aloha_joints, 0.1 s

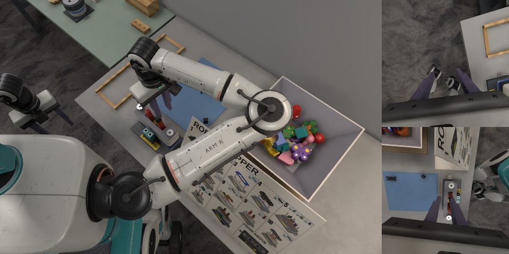R joints 110 63 -96 128 -76 93 22, 345 -245 205, 0 0 -100, -68 73 0, 30. L joints 112 39 -116 131 -84 71 -51, 319 140 119, 0 0 -100, 67 -74 0, 70. Torso joints 365. Base. Camera -41 -391 900, 42 7 -90, 3 -100 -7
[1.957, 0.680, -2.019, 2.291, -1.466, 1.231, -0.886, 0.55, 1.916, 1.100, -1.682, 2.231, -1.327, 1.628, 0.379, 0.24, 0.365, 0.000, 0.000, 0.000]

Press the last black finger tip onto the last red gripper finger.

[1.957, 0.681, -2.019, 2.291, -1.466, 1.231, -0.886, 0.55, 1.915, 1.184, -1.682, 2.161, -1.346, 1.669, 0.373, 0.28, 0.365, 0.000, 0.000, 0.000]
